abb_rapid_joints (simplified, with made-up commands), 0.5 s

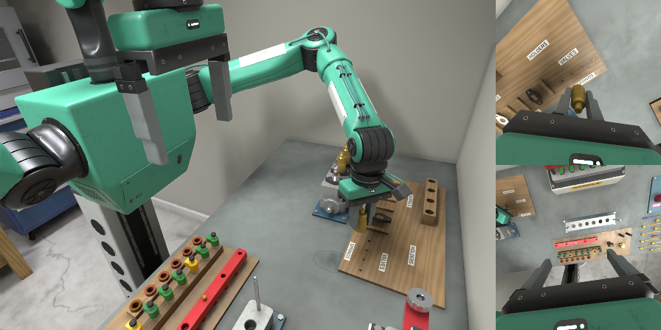R joints 144 40 -110 105 133 -97 59, 465 -188 474, 0 0 -100, 0 -100 0, 110. L joints 106 30 -122 94 103 -66 10, 619 160 105, 0 0 -100, -74 -68 0, 28. Torso joints 631. Base. Camera 674 -411 592, -47 73 -50, 87 49 -9
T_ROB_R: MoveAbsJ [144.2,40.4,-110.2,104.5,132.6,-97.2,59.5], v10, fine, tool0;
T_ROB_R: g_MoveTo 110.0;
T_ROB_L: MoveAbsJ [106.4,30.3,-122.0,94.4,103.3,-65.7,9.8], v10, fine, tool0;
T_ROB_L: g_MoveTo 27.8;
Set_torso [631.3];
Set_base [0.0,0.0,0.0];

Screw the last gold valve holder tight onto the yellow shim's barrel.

T_ROB_R: MoveAbsJ [144.2,40.3,-110.3,104.5,132.5,-97.2,59.5], v10, fine, tool0;
T_ROB_L: MoveAbsJ [112.8,38.1,-123.9,102.3,104.4,-67.6,55.8], v150, fine, tool0;
T_ROB_L: g_MoveTo 19.2;
Set_base [0.2,-0.2,0.0];
